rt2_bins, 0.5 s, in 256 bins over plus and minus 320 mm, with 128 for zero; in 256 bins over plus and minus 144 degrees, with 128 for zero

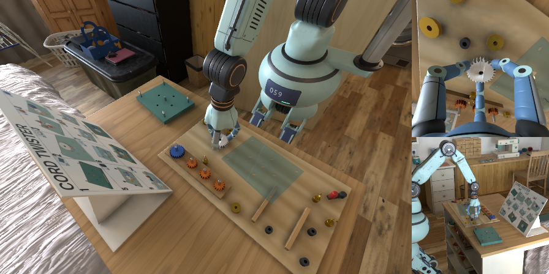R 428 -41 830, 0 0 -100, 13 99 0, 44, tips 0 -29 146, 27 15 147, -27 15 147. Base. Camera 741 173 1306, -47 -42 -78, -64 76 -2

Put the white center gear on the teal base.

0 126 110 152 128 128 128 202 128 128 128 128 128 128 128 128 128 128 128 128
